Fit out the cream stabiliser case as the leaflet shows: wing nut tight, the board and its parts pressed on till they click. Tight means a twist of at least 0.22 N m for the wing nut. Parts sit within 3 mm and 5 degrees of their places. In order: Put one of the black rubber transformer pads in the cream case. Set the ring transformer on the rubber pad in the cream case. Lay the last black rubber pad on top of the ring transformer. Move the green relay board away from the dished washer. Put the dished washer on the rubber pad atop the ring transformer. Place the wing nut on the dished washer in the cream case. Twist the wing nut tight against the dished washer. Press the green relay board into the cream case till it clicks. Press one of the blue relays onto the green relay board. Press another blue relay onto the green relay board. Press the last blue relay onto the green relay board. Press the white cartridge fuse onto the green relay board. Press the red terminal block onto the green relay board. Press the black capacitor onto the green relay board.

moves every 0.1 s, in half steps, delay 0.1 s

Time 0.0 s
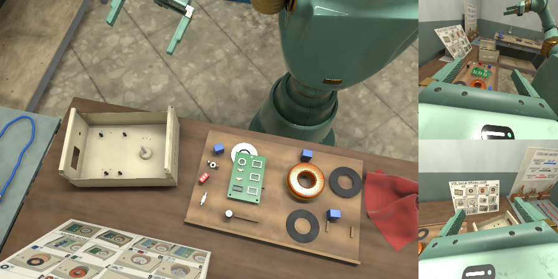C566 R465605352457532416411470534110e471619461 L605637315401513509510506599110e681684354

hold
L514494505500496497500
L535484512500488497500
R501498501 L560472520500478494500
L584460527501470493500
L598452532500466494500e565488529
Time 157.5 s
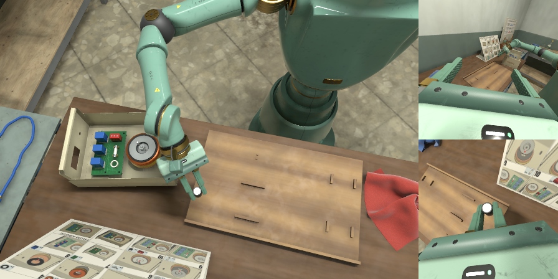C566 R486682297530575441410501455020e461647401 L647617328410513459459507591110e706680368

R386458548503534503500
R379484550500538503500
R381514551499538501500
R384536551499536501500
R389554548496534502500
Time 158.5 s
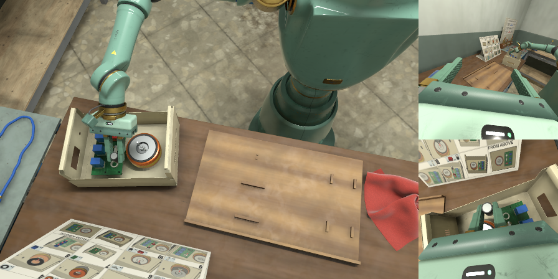C566 R428689322489573432401500516020e458635426 L647617328410513459459507591110e706680368

R471564514499510501500
R490556505
R501534501
hold
R501500501
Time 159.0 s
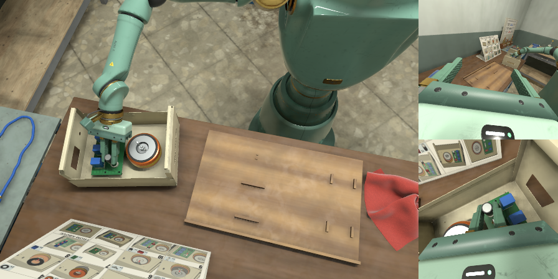C566 R420703325483571432403500524020e458638424 L647617328410513459459507591110e706680368

hold
R500500500
R500510500497500500500
R497518500
R497520500
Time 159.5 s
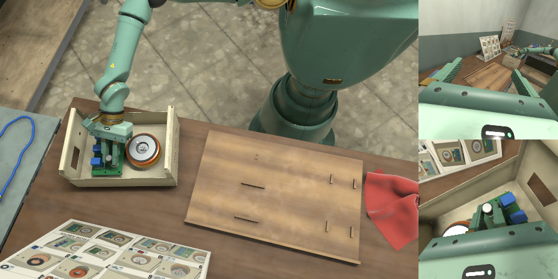C566 R421705325483571432403500524020e458638424 L647617328410513459459507591110e706680368

R500516497
R499518499
R497520497
R497518497
hold
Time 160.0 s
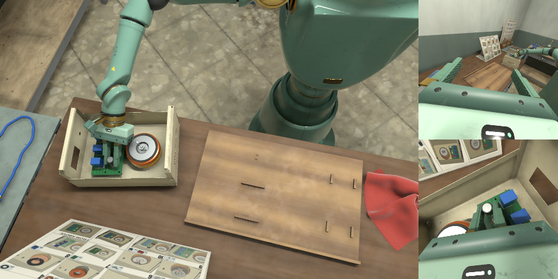C566 R420708325483570431403500524020e458639422 L648617329410513459459507591110e706680368

hold
R499508499
R499502501
R499500501
R500498503
hold
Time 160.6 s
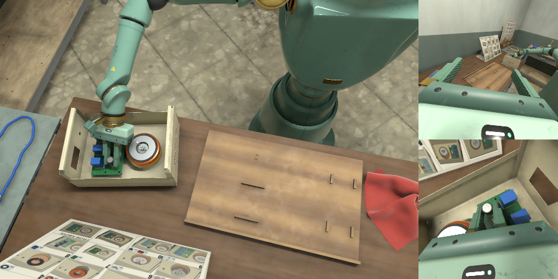C566 R420708325483571431403500524020e458639423 L647617328410513459459507591110e706680368

hold
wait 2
R499500501500500500515
R499500501500500500510
hold
hold
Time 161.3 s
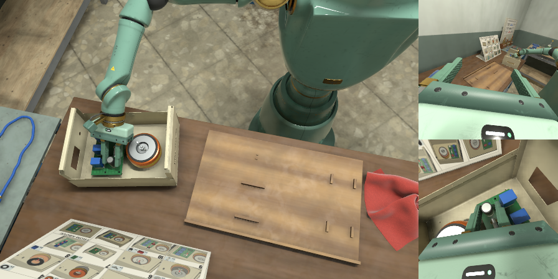C566 R420708325483570431403500524030e458639423 L647617328410513459459507591110e706680368

R501494499
R501466499
R500432500500500500517
R501396501
R501374501500500500538e502478531
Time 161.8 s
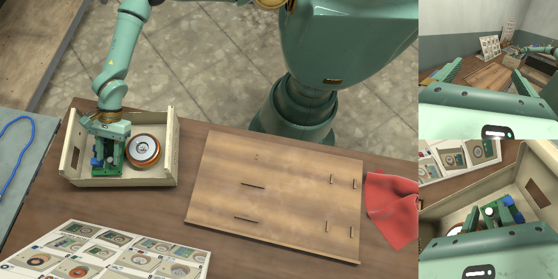C566 R420699325483571431403500524047e458637425 L647617328410513459459507591110e706680368

R500362500
R499364501
R501390501
R500420500
R500456500
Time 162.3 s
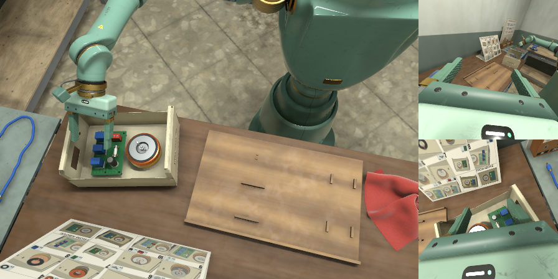C566 R420667325482571431403500524080e459632430 L647617328410513459459507591110e706680368

hold
R500498500
hold
R502500504499502501500
R515504525496514502500
R532510551494526503500
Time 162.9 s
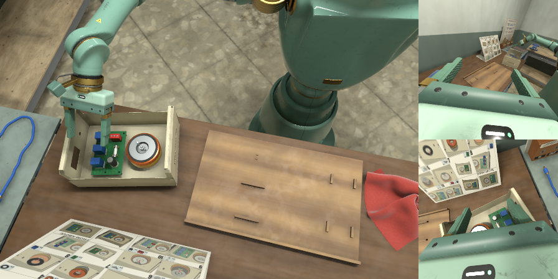C566 R421664326481570431403499526080e459632430 L647617328410513459459507591110e706680368

R551514578489538506500e526464596
R560518592485546508500e533470600
R558516582482540505500e532478580
R544512561486530504500
R523506534492518500500
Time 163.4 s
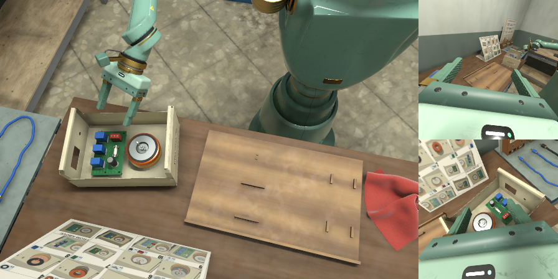C566 R434667345455560434417499556080e465624451 L647617328410513459459507591110e706680368

R508504512497508500500
hold
hold
hold
hold
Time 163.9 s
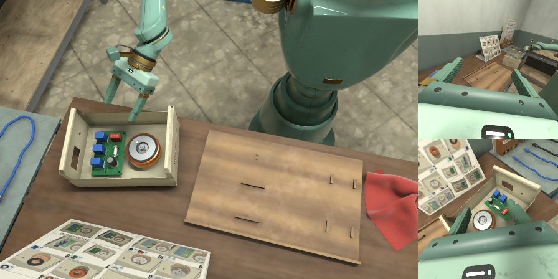C566 R435668348451558435421500561080e467623455 L647617328410513459459507591110e706680368

hold
hold
hold
hold
hold
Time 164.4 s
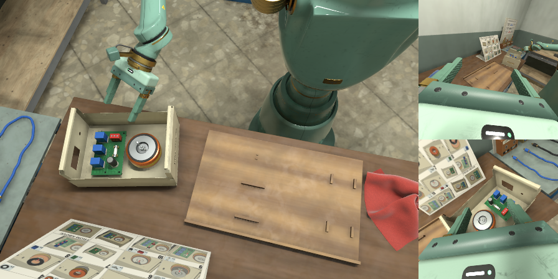C566 R435668348451558435421500561080e467623455 L647617328410513459459507591110e706680368

done
